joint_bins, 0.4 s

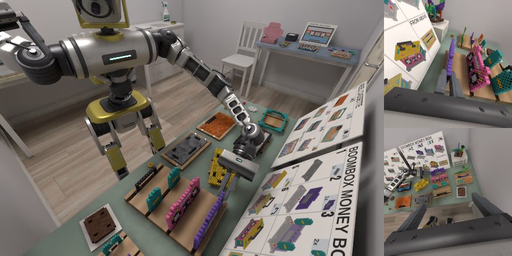R joints 59 144 -7 137 -27 61 9, 248 -255 1196, 64 23 -73, 26 -96 -8, 110. L joints 58 25 -60 60 -68 51 -67, 604 42 856, 25 -84 -48, -96 -29 0, 9. Torso joints 368. Base. Camera 749 -209 1325, -59 50 -64, 63 77 3

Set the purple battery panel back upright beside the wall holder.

128 128 128 128 128 128 128 255 128 128 128 127 128 128 128 87 128 128 128 128
